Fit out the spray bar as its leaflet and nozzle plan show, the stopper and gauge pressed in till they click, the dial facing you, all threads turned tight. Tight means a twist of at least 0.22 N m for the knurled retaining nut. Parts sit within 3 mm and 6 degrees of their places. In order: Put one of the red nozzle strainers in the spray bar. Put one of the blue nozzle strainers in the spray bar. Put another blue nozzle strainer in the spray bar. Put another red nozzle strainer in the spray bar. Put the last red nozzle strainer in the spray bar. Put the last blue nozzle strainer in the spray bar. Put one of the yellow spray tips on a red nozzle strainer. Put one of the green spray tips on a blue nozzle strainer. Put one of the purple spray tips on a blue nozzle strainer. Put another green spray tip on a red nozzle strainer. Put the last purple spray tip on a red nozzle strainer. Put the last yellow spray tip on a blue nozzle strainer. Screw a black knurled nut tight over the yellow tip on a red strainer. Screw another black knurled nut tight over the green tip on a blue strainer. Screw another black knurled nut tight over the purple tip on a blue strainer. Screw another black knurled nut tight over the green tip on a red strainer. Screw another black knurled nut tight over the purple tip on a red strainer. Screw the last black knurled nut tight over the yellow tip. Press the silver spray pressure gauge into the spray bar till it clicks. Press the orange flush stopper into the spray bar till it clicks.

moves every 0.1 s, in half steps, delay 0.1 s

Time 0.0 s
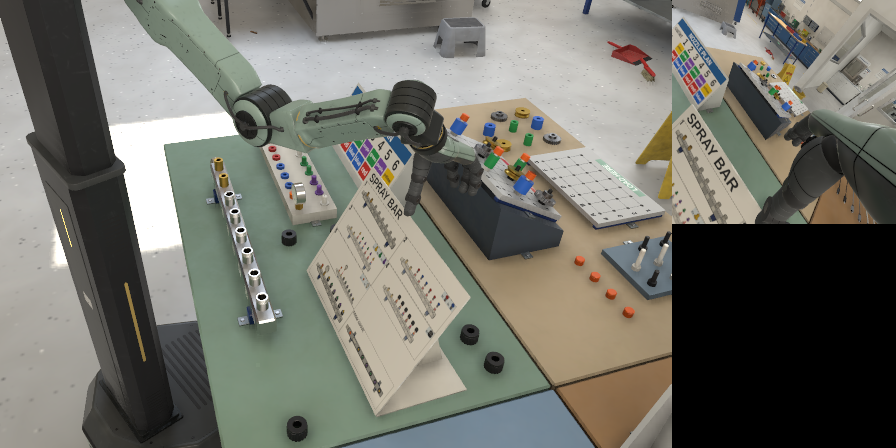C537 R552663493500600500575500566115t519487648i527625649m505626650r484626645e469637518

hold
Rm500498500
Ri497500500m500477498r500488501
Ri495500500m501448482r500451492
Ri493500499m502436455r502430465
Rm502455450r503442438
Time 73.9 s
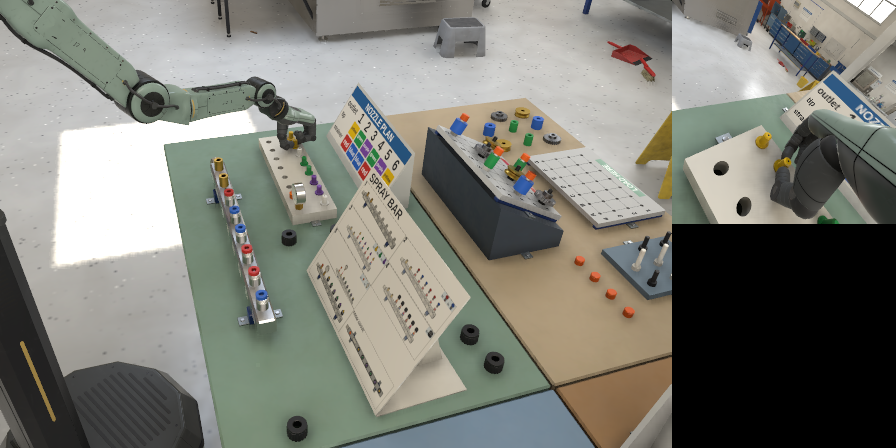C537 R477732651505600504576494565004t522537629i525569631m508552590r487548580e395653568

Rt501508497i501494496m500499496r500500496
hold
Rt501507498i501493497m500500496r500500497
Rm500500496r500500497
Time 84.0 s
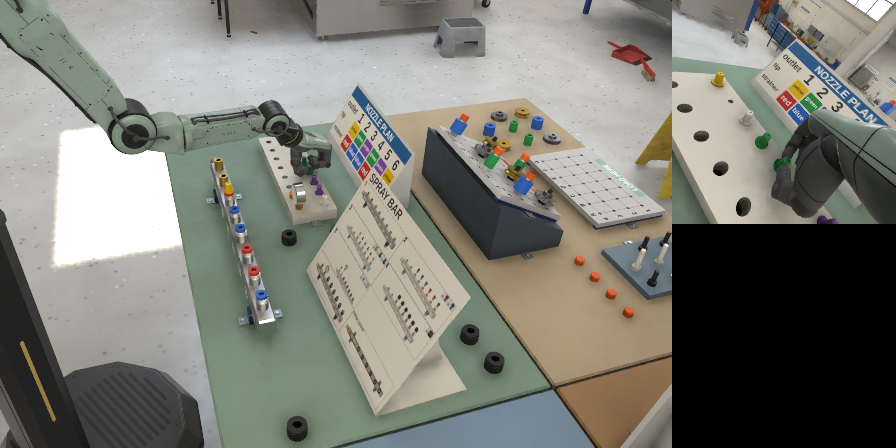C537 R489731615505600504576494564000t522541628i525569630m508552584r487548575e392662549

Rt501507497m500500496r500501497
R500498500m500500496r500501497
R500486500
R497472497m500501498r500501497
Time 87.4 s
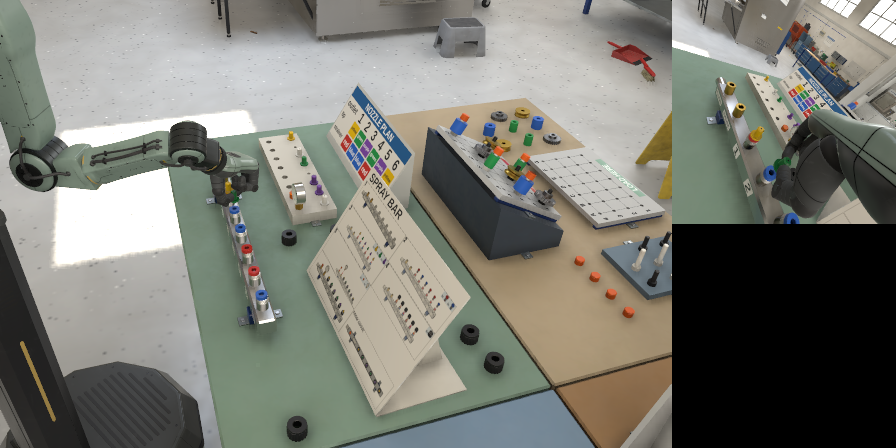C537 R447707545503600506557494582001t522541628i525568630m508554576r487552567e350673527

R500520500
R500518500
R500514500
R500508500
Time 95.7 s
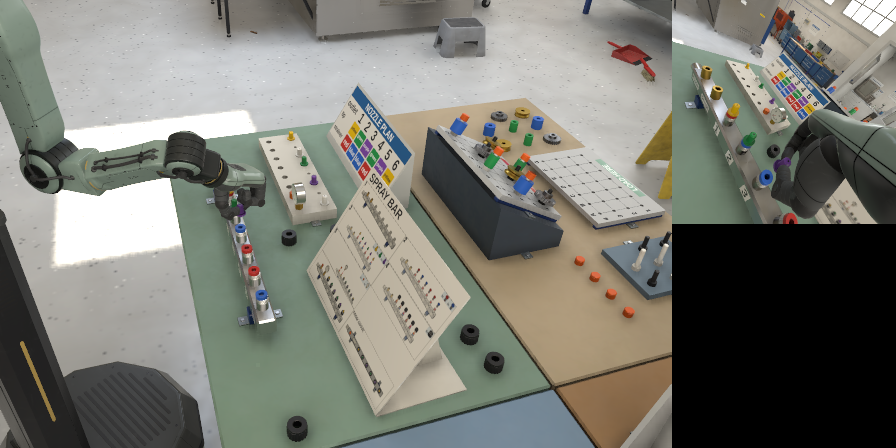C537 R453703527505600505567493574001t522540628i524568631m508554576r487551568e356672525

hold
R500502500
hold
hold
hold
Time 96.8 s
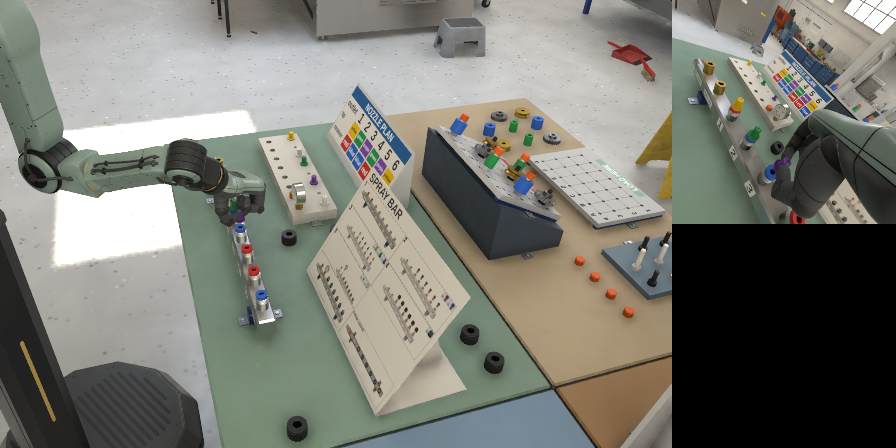C537 R453708527504600505567493574001t522540628i524568631m508554576r487551568e355672525

R500518500
R500516500
hold
hold
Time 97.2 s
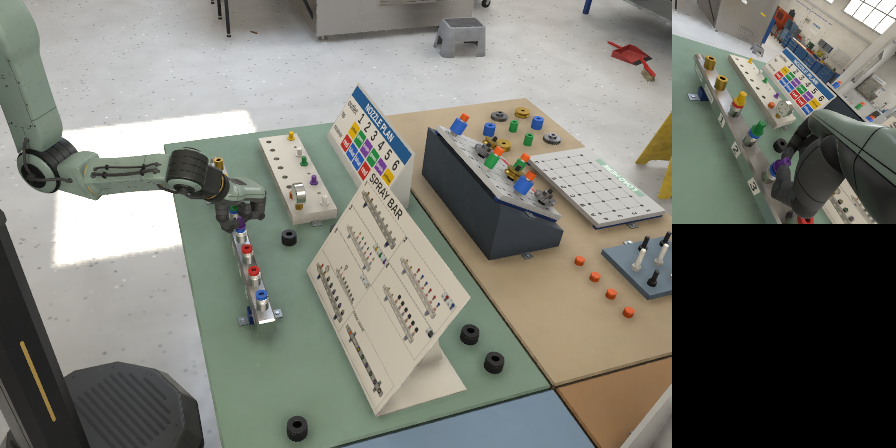C537 R453712527504600506567493574001t522540628i524568631m508554576r487551568e354672526

hold
Rt501507498
Rt500503499i500497498
Rt500499500i500500501
R500500500i500501500
hold
Rt500499499i500501499
Rt500498500i500502500
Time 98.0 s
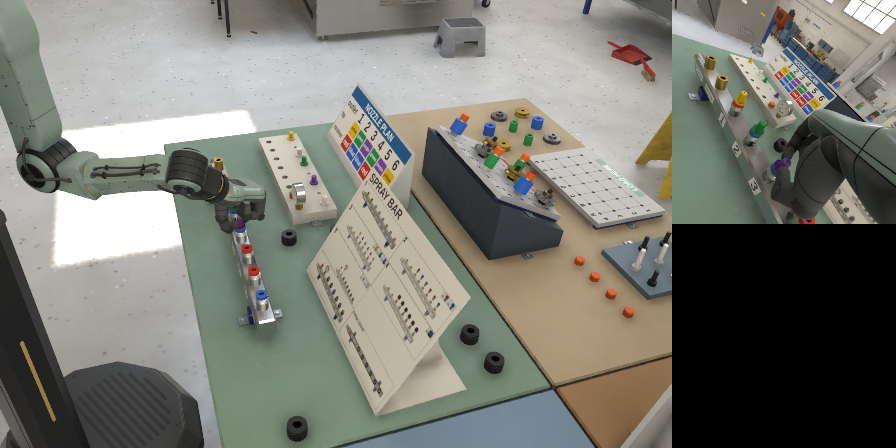C537 R453712527504600506567493574003t522539628i524569631m508554576r487551568e354673526

Rt500494500i499507499m500500502r500499502
R500498500t501494501i499509500m500499507r500498506
R500488500t500497500m500500507r500499506
R500474500i500503500m500500507r500499507
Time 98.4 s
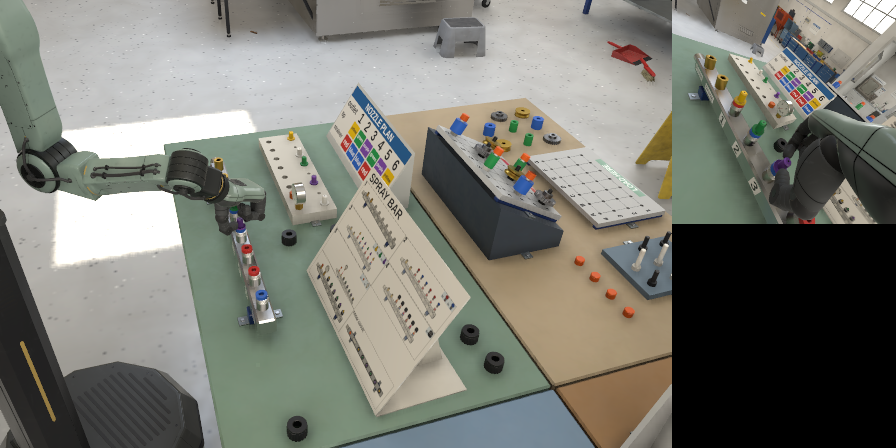C537 R453712527504600506567493574012t522534628i524575630m508553579r487550570e354673526

R502462510t500502500m500500506r500499506
R506454526500502500500m500499505r500499505
R514460554
R523474579499504502500m500500502
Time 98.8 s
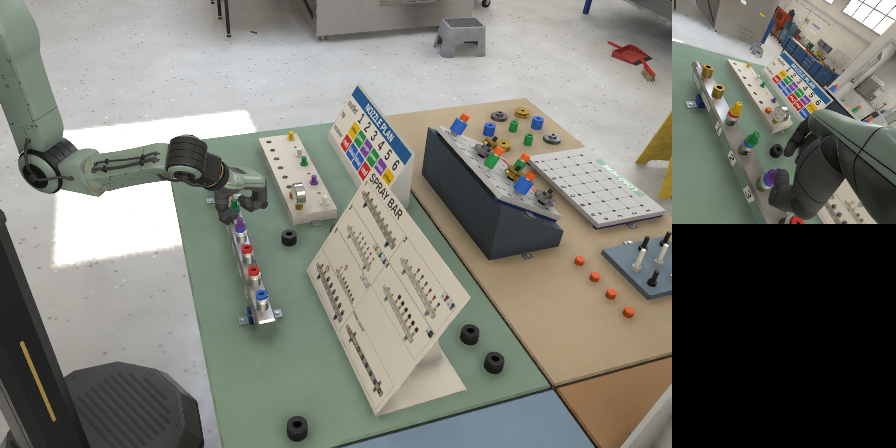C537 R453704530504600505567493574012t522534629i524578630m508553588r487549578e355672525

R526486593
R528494598500504500500
R531504597
R529510597501504498500
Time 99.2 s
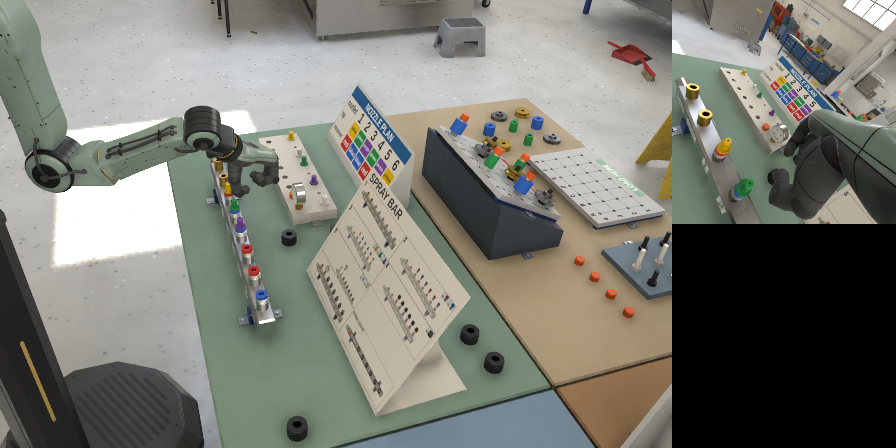C537 R459700549503600504569495572012t522535629i524578630m508553590r487549579e359672526

R531514597
R532516596501504498500
R532518596
R532522596503504497500
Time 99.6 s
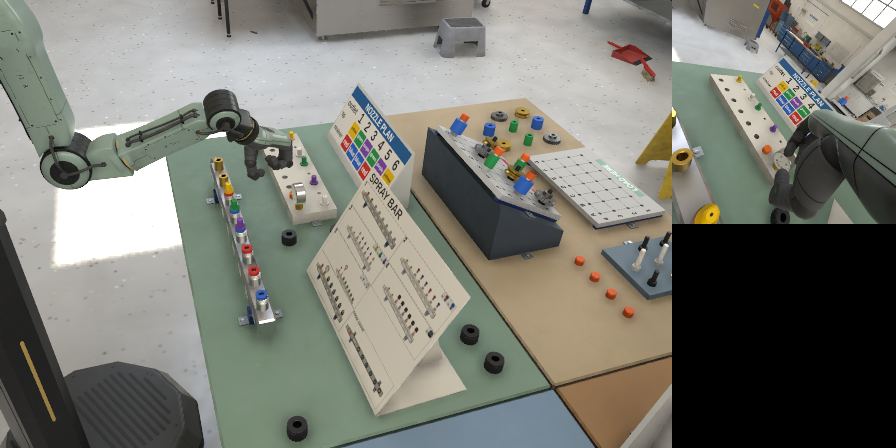C537 R466703570503600503571496570012t522535629i524579630m508553590r487549579e365672529

R532522594503504497500
R532522594
R532524594501504498500
R532526594
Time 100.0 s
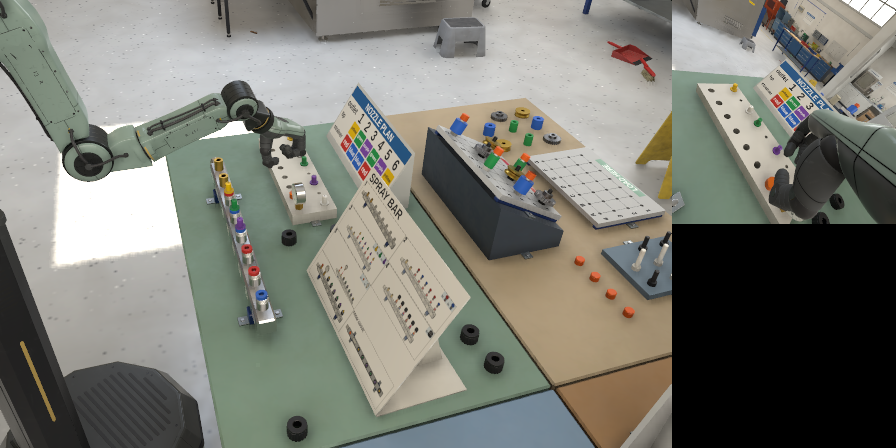C537 R472708591503600504573495568012t522535629i524579630m508553590r487549579e373670535

R532526594502504496500
R533528592
R531532587503502499500
R529534581503504499500
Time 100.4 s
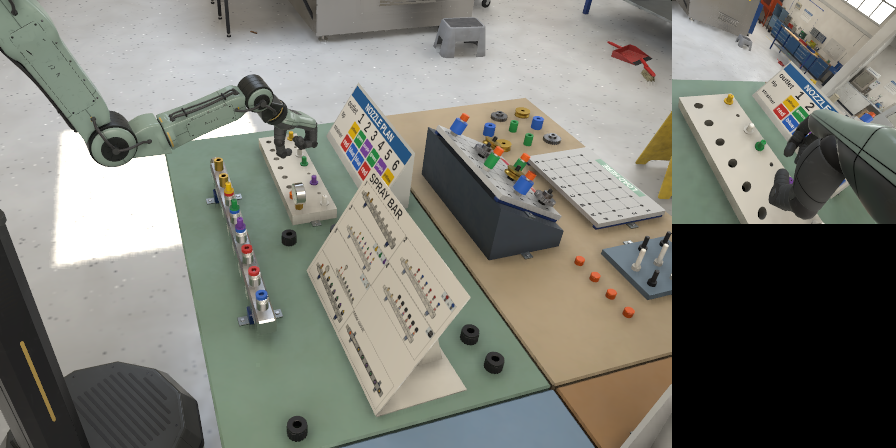C537 R480714612504600503575495566012t522535629i524579630m508553590r487549579e383666544

R522536561
R514534538
R508526518
R502516505
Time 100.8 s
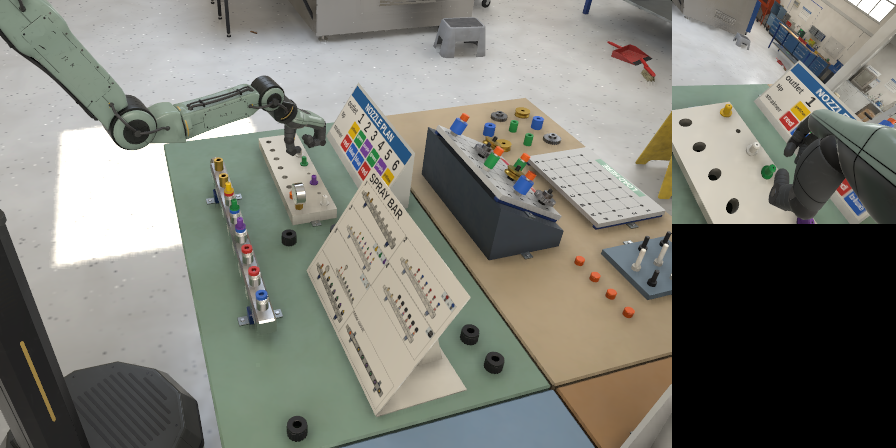C537 R484721626504600504576495565012t522535629i524579630m508553590r487549579e391661553

hold
R501504498
hold
R500500500
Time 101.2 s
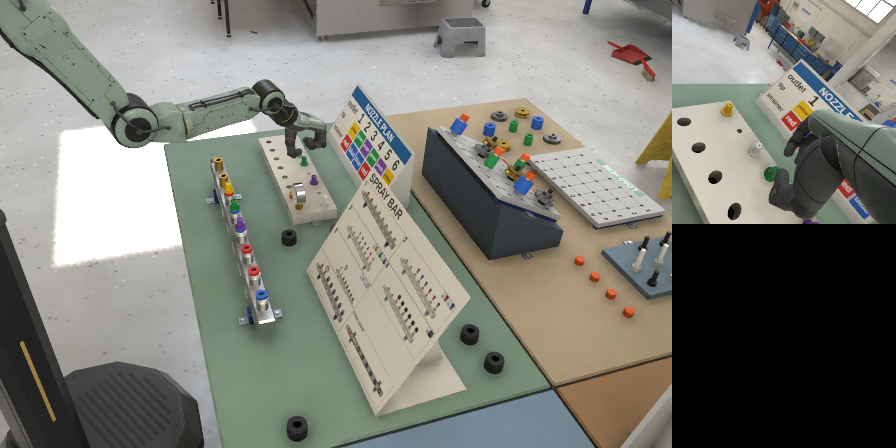C537 R485723627505600504576494565012t522535629i524579630m508553590r487549579e391661553

hold
hold
R500510500
R500520500
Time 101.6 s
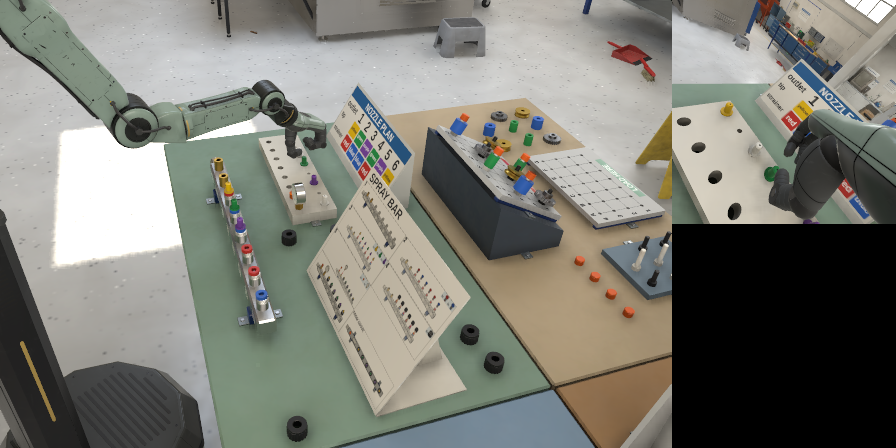C537 R485723627505600504576494565012t522535629i524579630m508553590r487549579e391661553

R500526500
R500530500t500501500i500499500
R500526500t500504500i500496500
R500518500
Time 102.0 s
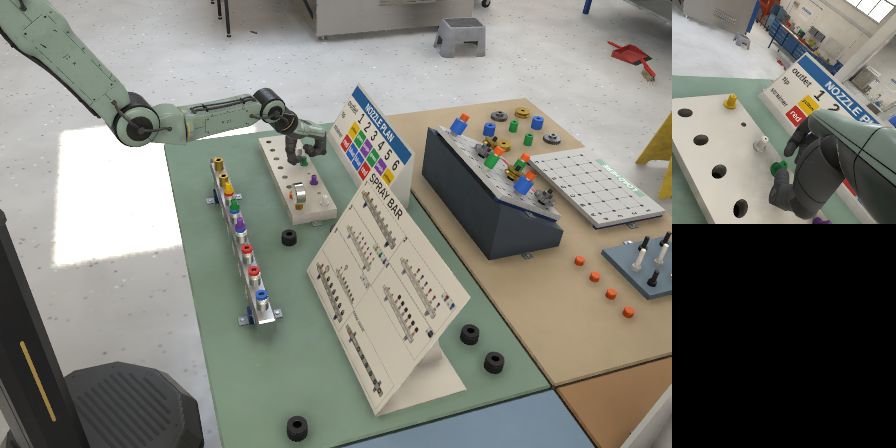C537 R485730627504600504576494565011t522535629i524578630m508553590r487549579e392660554

Ri500496500
Rt500502500i501496500
Ri501496500
Rt500502500i501496500
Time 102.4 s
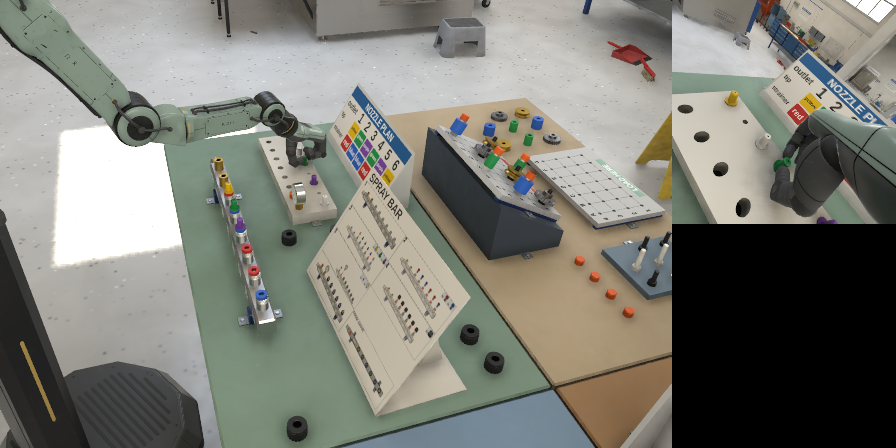C537 R485731627505600504576494565004t523539629i524573630m508553590r487549579e392660554

Rt500502500i500496500
Rt500498500i500498500
Rt500501499i500498499m500500499
Rt500505497i500496497m500500496r500500497
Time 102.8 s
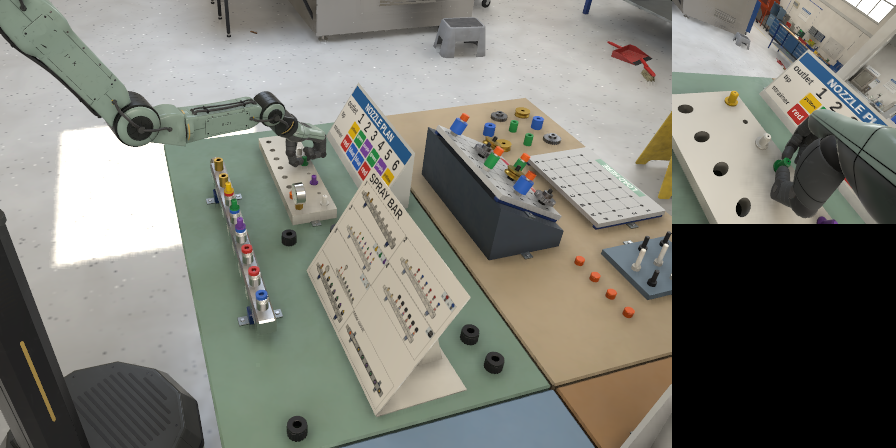C537 R485731627505600504576494565003t522539629i525570631m508553590r487549579e392660554

Rt501509496i501494496
Ri501495497m500500496r500500496
Ri501494498m500500496r500500497
R500500500m500500496r500500497
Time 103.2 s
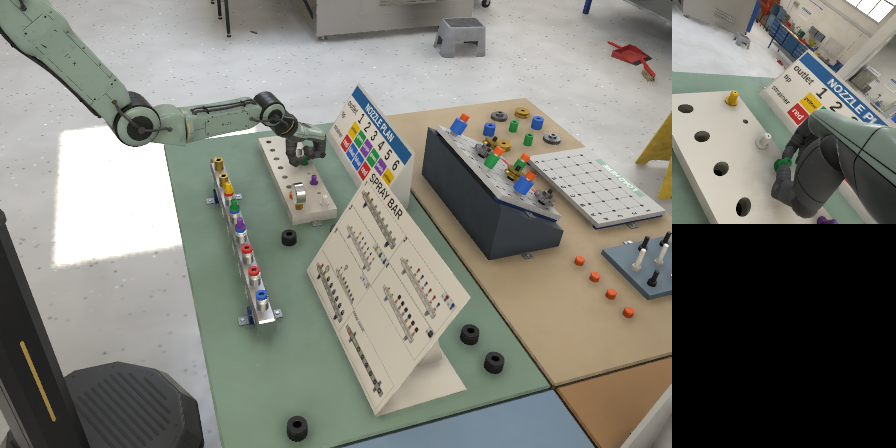C537 R485731627505600504576494565001t522541628i525569629m508553585r487549576e392660554

Rm500500496r500500497
R500498500t501508497m500500496r500501497
R501486498
R498470495i501494497m500500497r500501497
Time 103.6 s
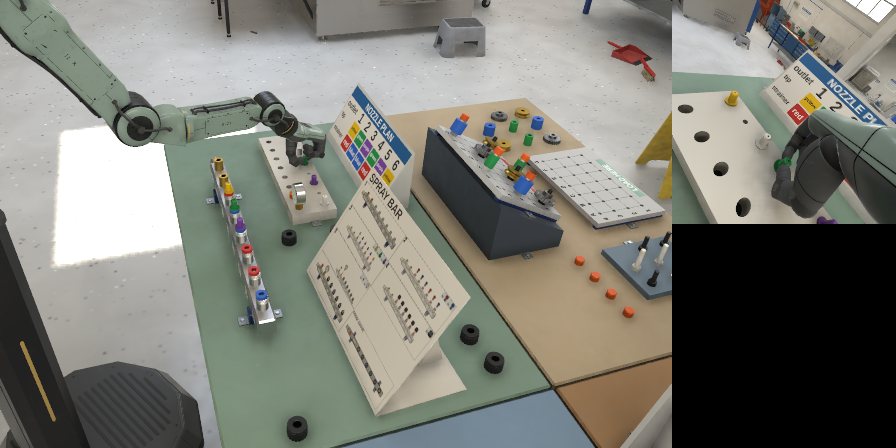C537 R485731627505600504576494565001t522541628i525569630m508553580r487549572e392660554

R491454475
R484448450m500501497r500501497
R476452427
R473458413
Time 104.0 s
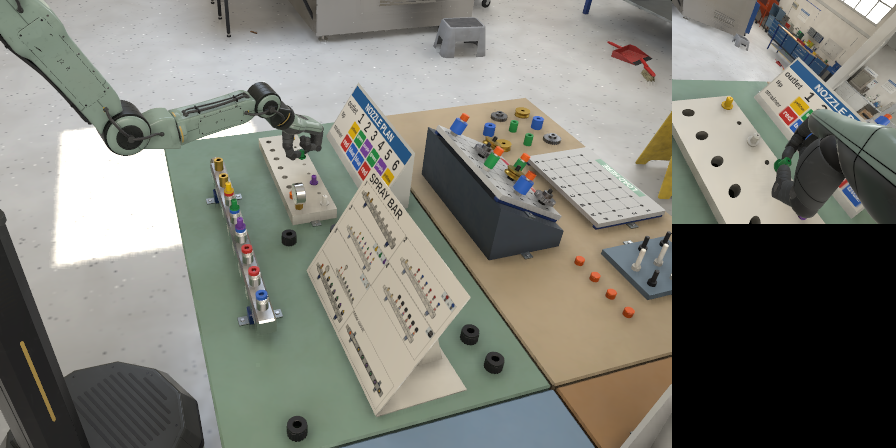C537 R482721619505600504576493565001t522541628i525569630m508553576r487551568e388663549

R470462410
R471466408
R474470407
R475472405
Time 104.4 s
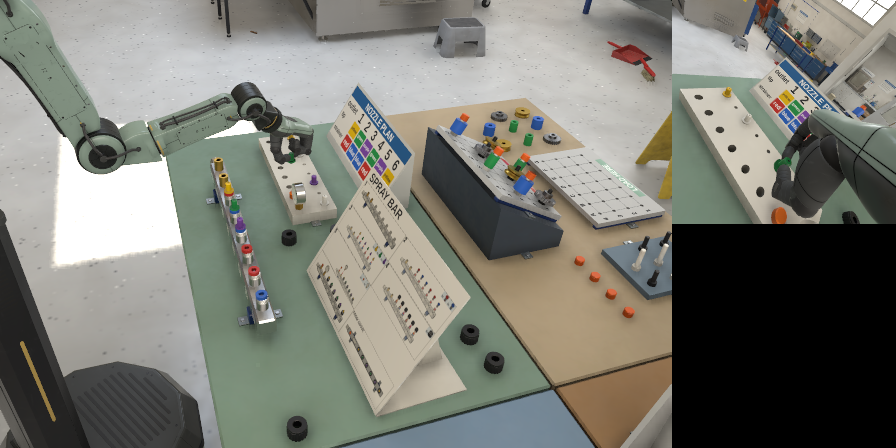C537 R476712599506600505576493565001t522541628i525569630m508554576r487551568e377669539

R476474401
R478476402
R479476400
R481478401
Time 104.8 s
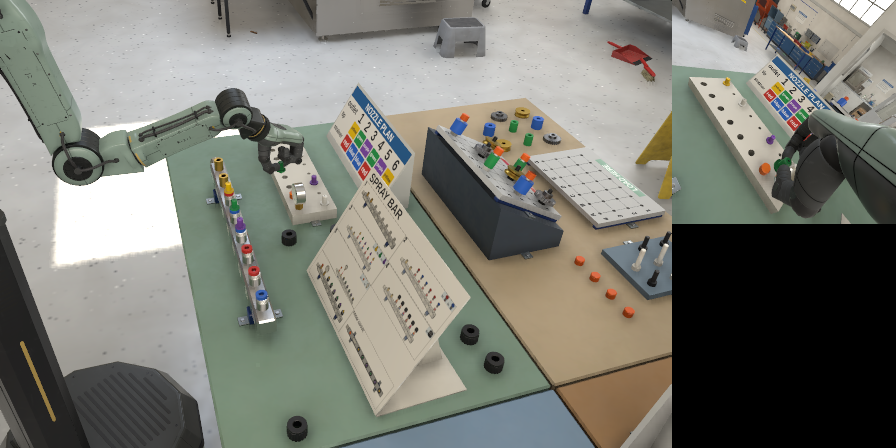C537 R471706578505600505576493565001t522541628i525569630m508554576r487551568e368671531

R481482401
R483484400
R484486398
R484486398
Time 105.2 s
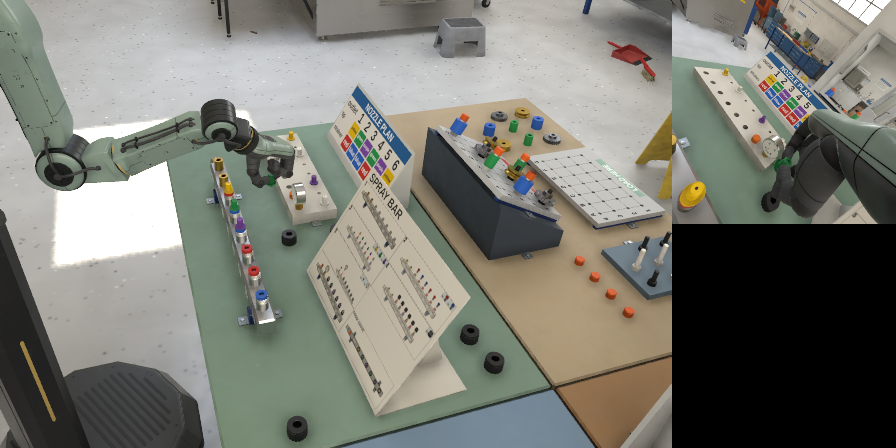C537 R467702556505600505576493565001t522541628i525569630m508554576r487551568e362672527

R482490397
R482492397
R481494399
R481498399
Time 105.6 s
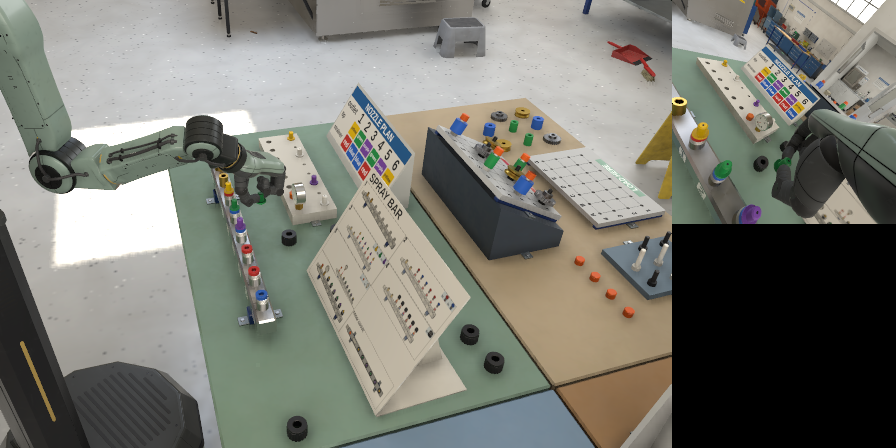C537 R463700533505600505576493565001t522541628i525569630m508554576r487551568e361672525

R482504402
R483510411
R487516432
R492522456
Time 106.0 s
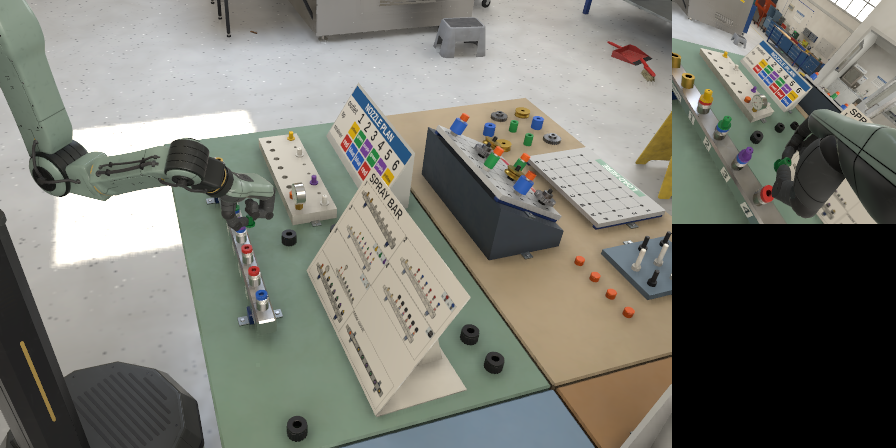C537 R459701513505600505576493565001t522541628i525569630m508554576r487551568e362672522

R496520479
R499512493
hold
R500502500498502499500
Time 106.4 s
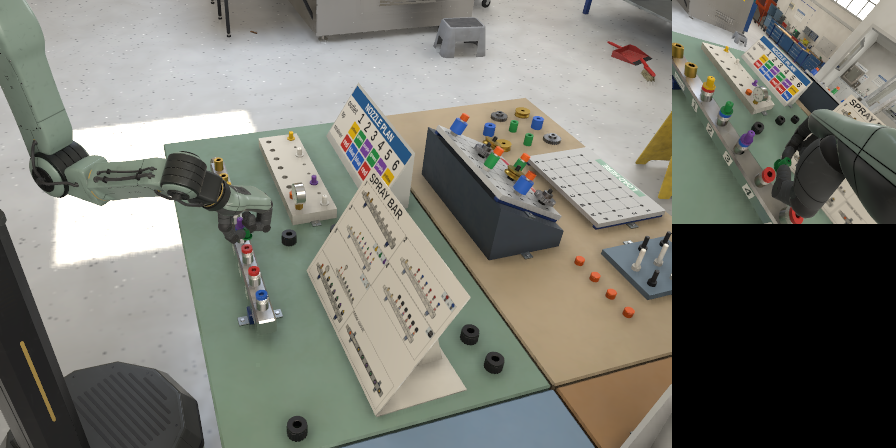C537 R459704509505600505576493565001t522541628i525569630m508554576r487551568e363672521

hold
hold
hold
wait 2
R497514501502500501500
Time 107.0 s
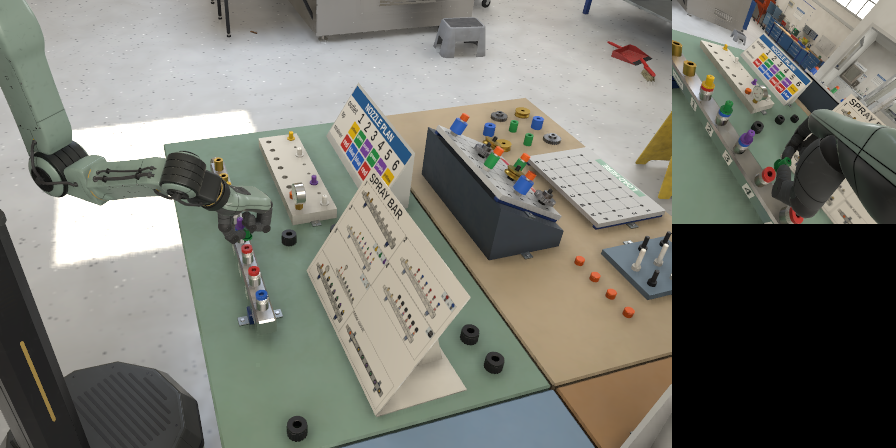C537 R459705509505600504576494564001t522541628i525569630m508554576r487551568e362672521

R497526501
R497526501502500501500
R500520500
R500518500
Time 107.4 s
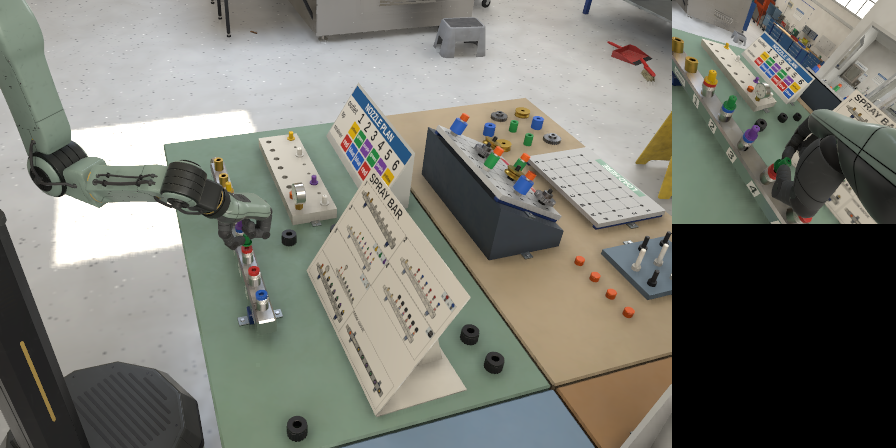C537 R458709509504600505576493564001t522541628i525569630m508554576r487551568e361672522

R500516500
hold
hold
R500502500500498500500t502506498i501495498r500501500
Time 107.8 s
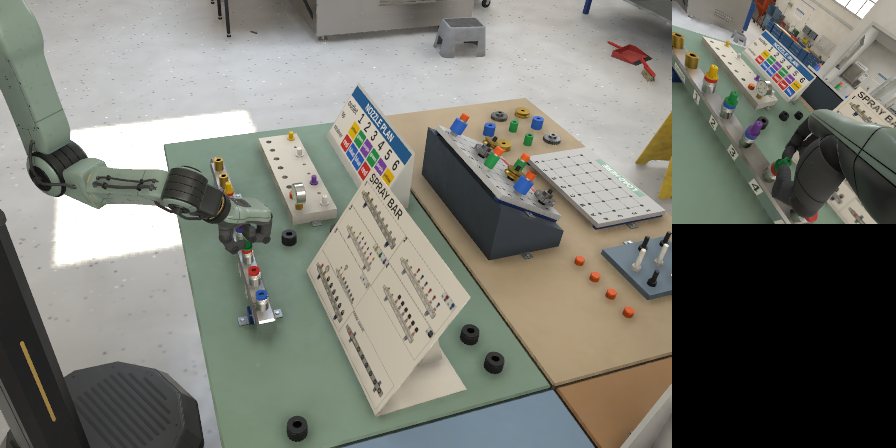C537 R458712509505600505576493564001t522541628i525569630m508554576r487551568e361672522

R500500500t500502499i500498499r500501500
Rt500499500i500501500r500499500
Rr500499500
Rt500499500i500501500
Rt500499500i500501500
Rt500497500i499503500
Rt500493501i499508500m500499504r500499503
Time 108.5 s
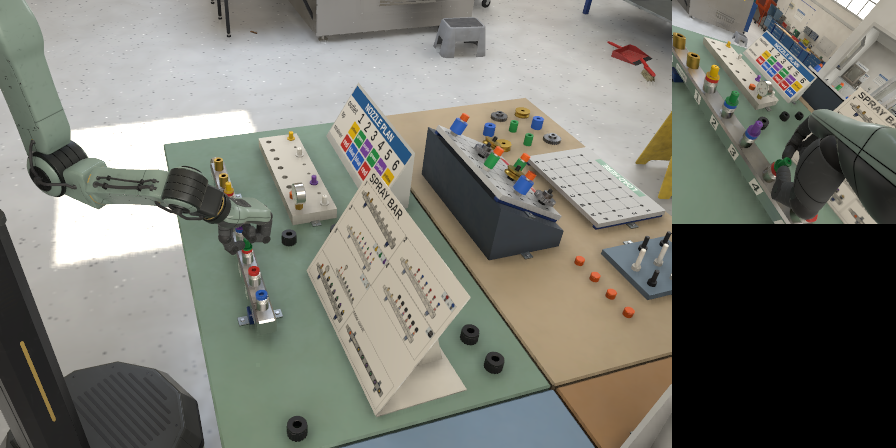C537 R458712509504600505576493565004t522539628i524571630m508554576r487551568e361672522

Rt500495500i499507500m500499507r500499506
R500490500t500498500m500501508r500499506
R499476502i500501501m500500507r500499507
R502462510m500500506r500499506
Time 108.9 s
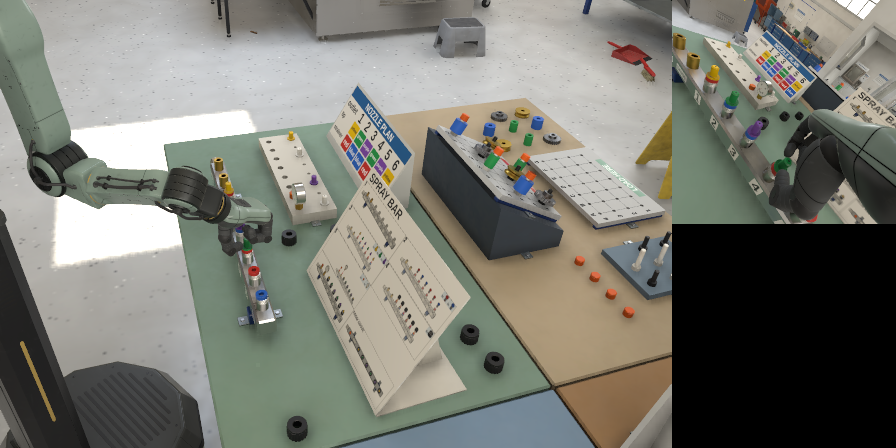C537 R458711509504600505576493565012t522534628i523578630m508553582r487549573e361672522

R505456524499502502500m500499505
R512460548r500500502
R521470574
R525480591498500499500
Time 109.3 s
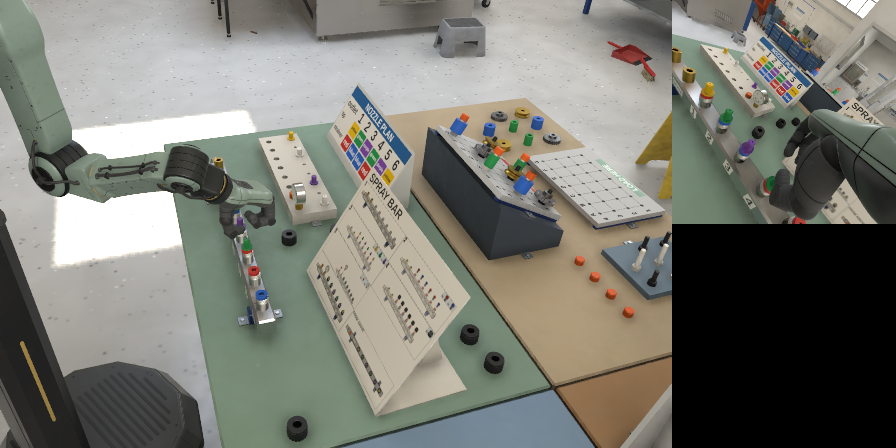C537 R459703513504600505576494564012t522534628i523578631m508553589r487548579e362672522

R525488595
R527496596500500500500
R529500597
R530504595500502500500
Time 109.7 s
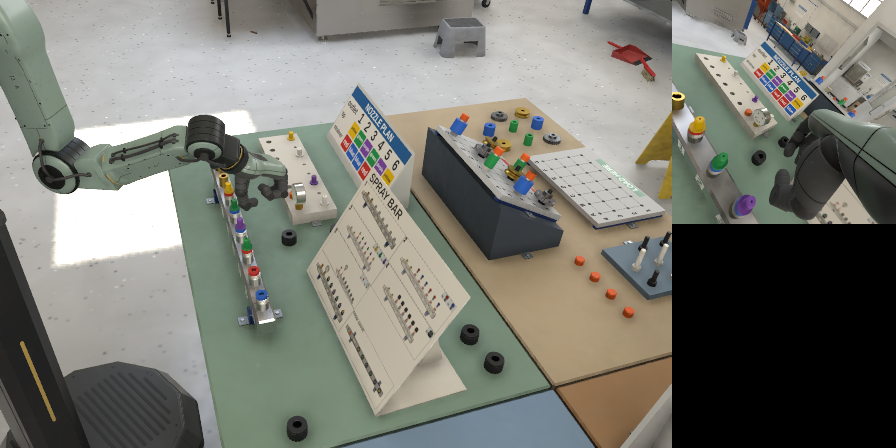C537 R465699535503600503576496564012t522534628i523578631m508552589r487548579e363672525

R530508595
R532510596
R532512594
R532516594
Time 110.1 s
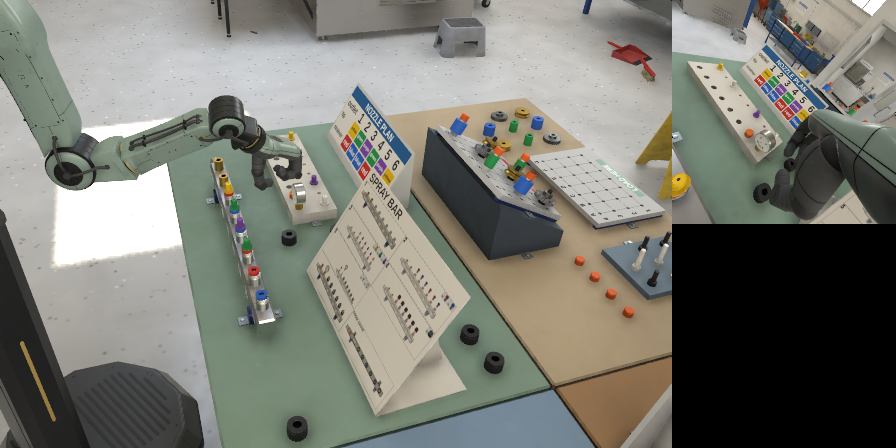C537 R471701554503600502577497564012t522534628i523578631m508552589r487548579e369671528

R535518593
R536522591
R537526589
R538532585
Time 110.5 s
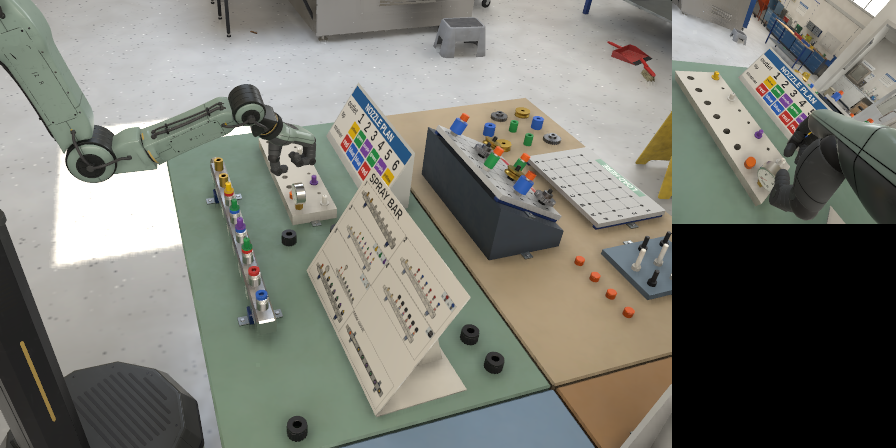C537 R479705577503600502577497564012t522534628i523578631m508552589r487548579e377669533

R542538582502498496500
R540546575
R536552565503500497500
R528550548503500497500
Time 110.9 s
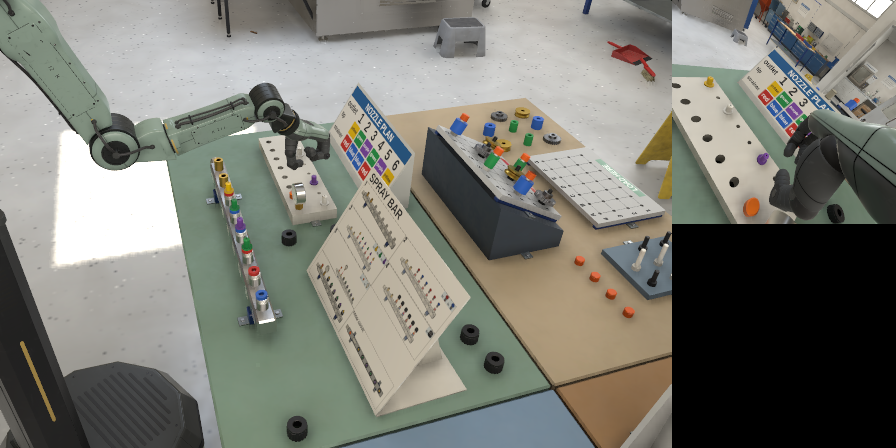C537 R488713595503600502576496564012t522534628i523578631m508552589r487548579e386666540

R516542528
R508530512502500496500
R504518502
R501510498
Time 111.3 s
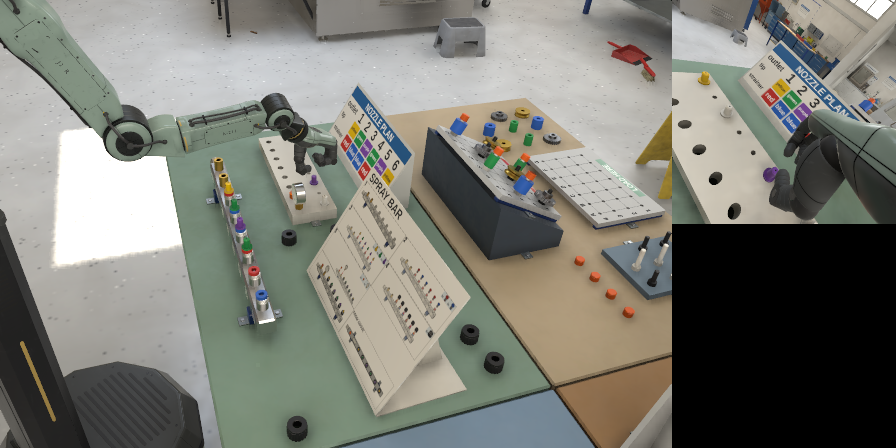C537 R492722603504600503576495565012t522534628i523578631m508552589r487548579e391663544

hold
hold
hold
hold
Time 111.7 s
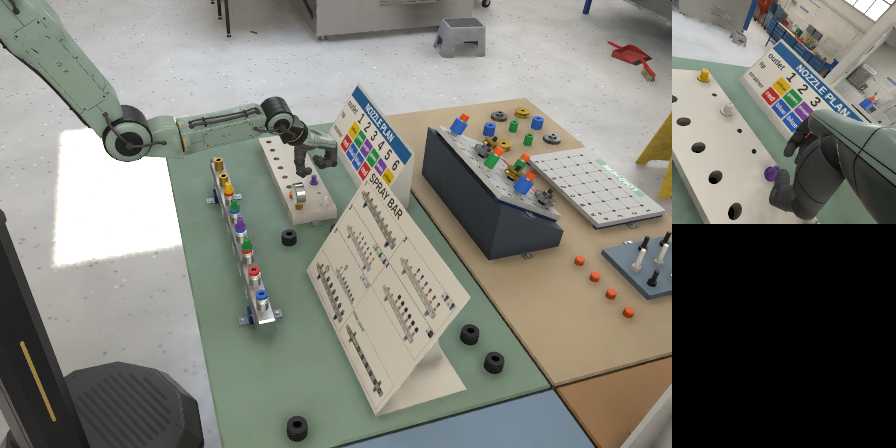C537 R492723603505600504576494564012t522534628i523578631m508552589r487548579e391663544

R500508500
R500518500
R502528501
R500532500t501501501i500498500
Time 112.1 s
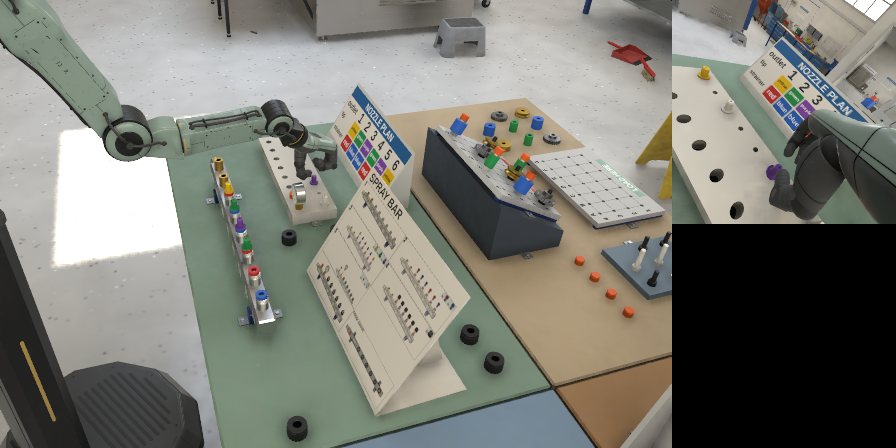C537 R492726603505600504576494564012t522534628i523578631m508552589r487548579e391663544

R500528500t500505500i500495500
R500518500i500495500
R500508500i501495500
Ri501495500
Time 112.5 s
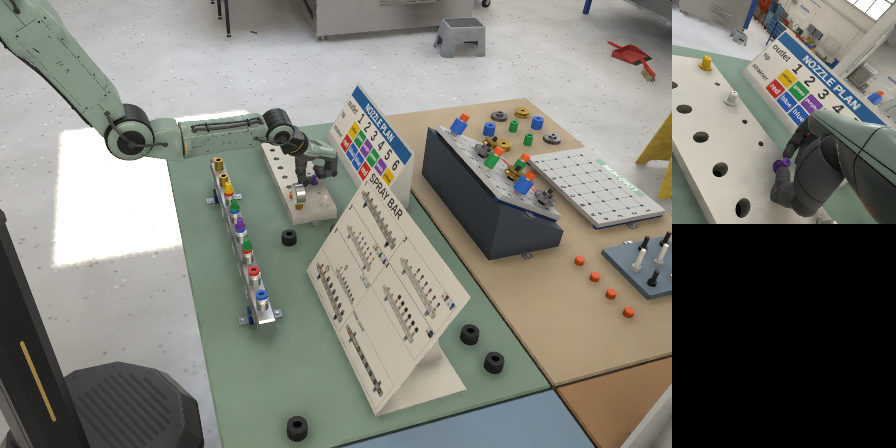C537 R493731603505600504576494564005t522539628i524574631m508552589r487548579e392663544

Ri501495500
Rt500496500i500495500
Rt501499500i500498499
Rt501504498i500497497m500500498r500500498
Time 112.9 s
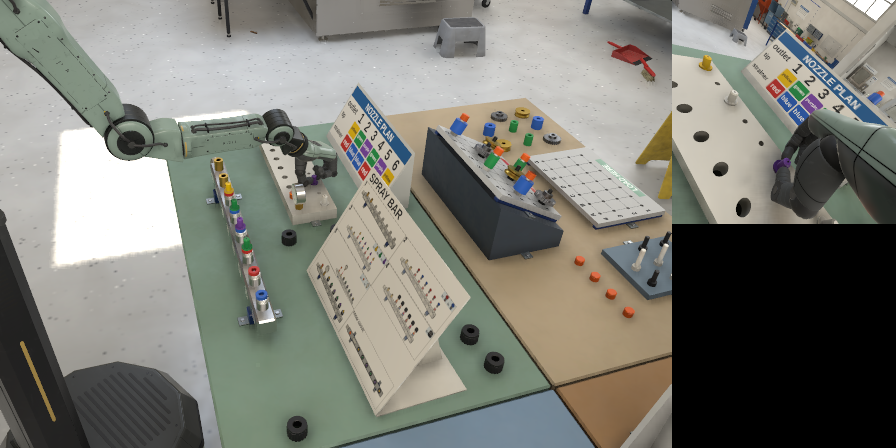C537 R493731603505600504576494564004t522537628i524568631m508552589r487548579e392663544

Rt501508497i501495496m500500496r500500496
Ri501494497
Rt501507498i501493498m500500496r500500497
Rm500500496r500500497
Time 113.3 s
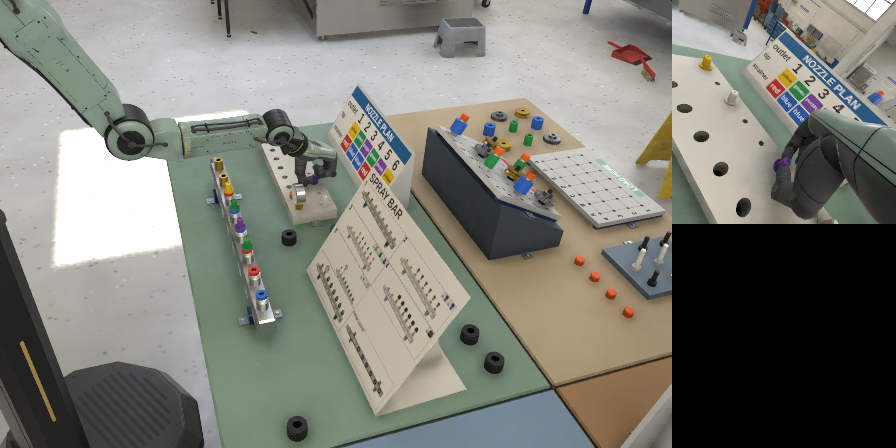C537 R493731603505600504576494564001t522539627i525567629m508553586r487549576e392663544

Rt501508498i501493497m500500496r500500497
Rt501508497i501493496m500500496r500501497
R498496499m500500496r500501497
R498484499
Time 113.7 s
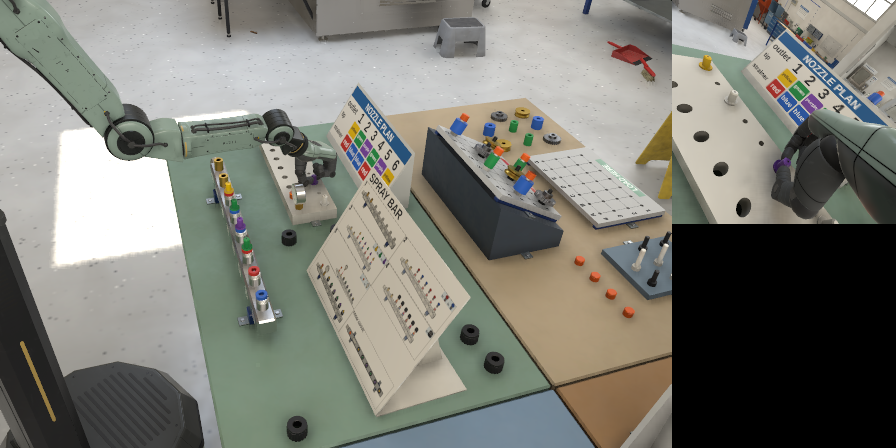C537 R493731603505600504576494564001t522540628i525567630m508553581r487549572e392663544

R499468497m500501497r500501497
R496446483
R492430466
R488424450499500502500m500501499r500501499
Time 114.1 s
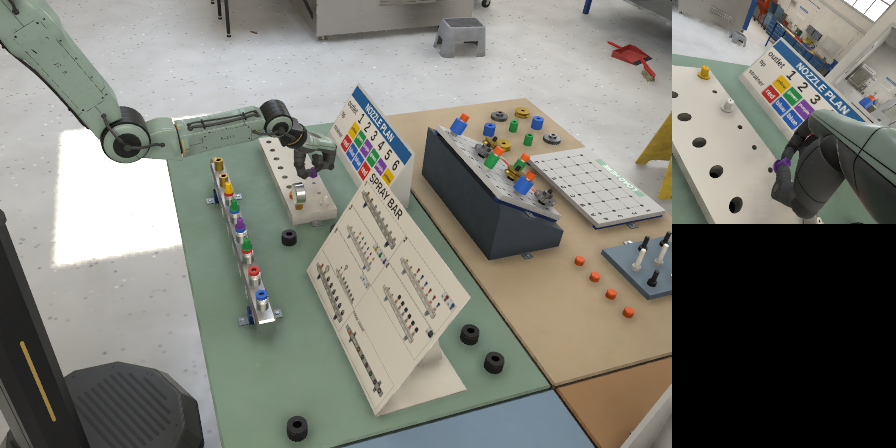C537 R492722601505600504576493564001t522540628i525567630m508554577r487550569e390664543

R483426437
R481432425498502504500
R481444416
R479454411
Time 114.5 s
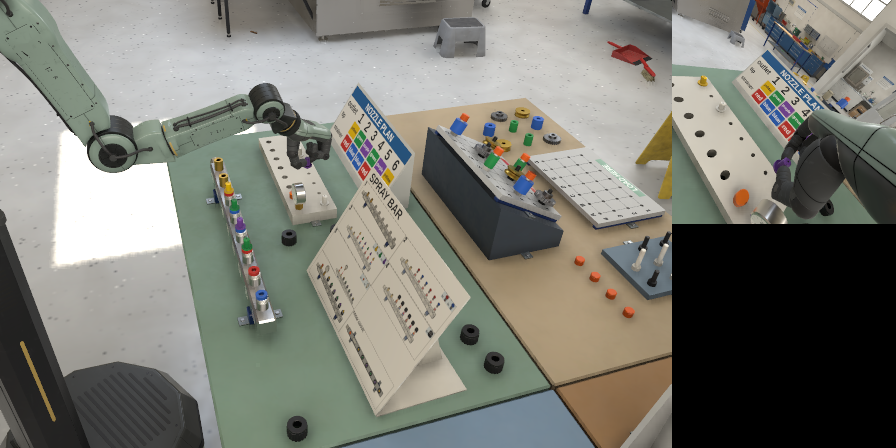C537 R488707586505600504577494563002t522540628i525567630m508555576r487551568e385666537

R476464406
R476474401
R476480401
R474486400
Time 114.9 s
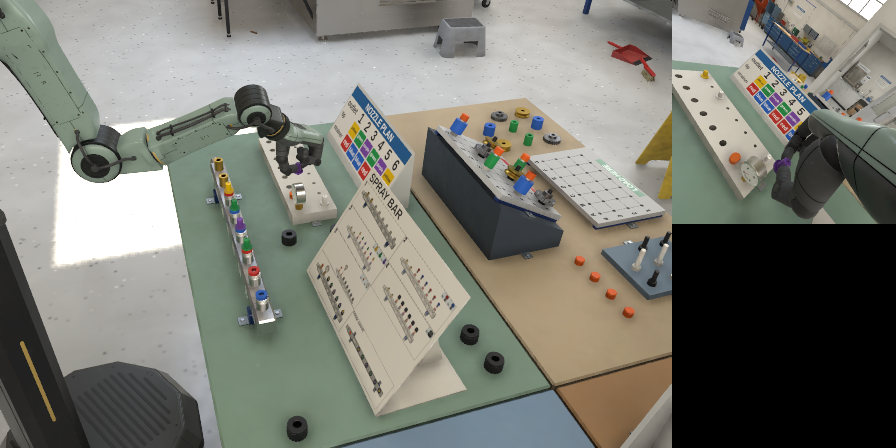C537 R483699565504600504577494563002t522540628i525567630m508555576r487551568e379669531

R475490399
R475494399
R475496399
R475500399500498500500
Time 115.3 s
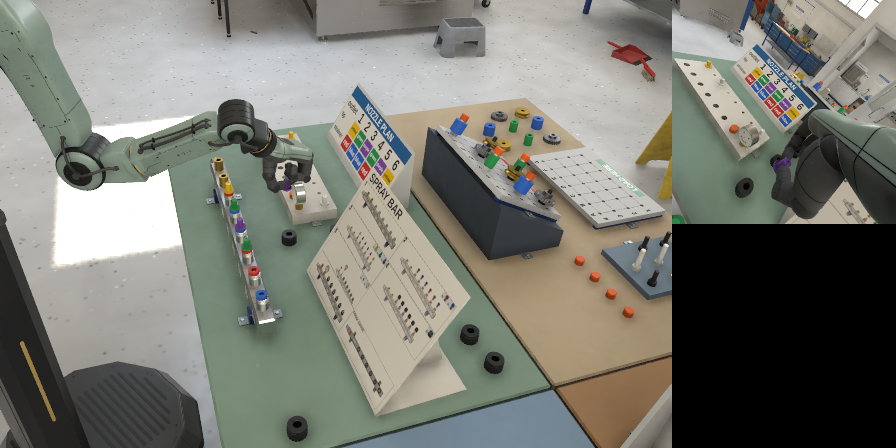C537 R478697546504600504577494563002t522540628i525567630m508555576r487551568e374670525

R473502398
R473502398
R475504399
R476506397
